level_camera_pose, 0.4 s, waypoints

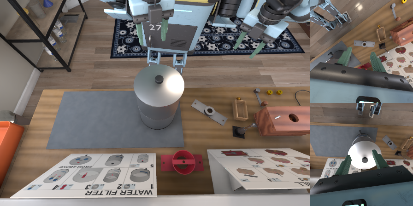R -8 315 395, 1 100 -2, 96 0 28, 64. L 339 384 418, 0 100 0, 70 0 -71, 56. Base. Camera 750, 0 89 45, 100 0 0
R498579349501600498596500528064 L585596354500600500570500429056 B500500500

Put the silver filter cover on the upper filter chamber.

R497578352500600499596500528064
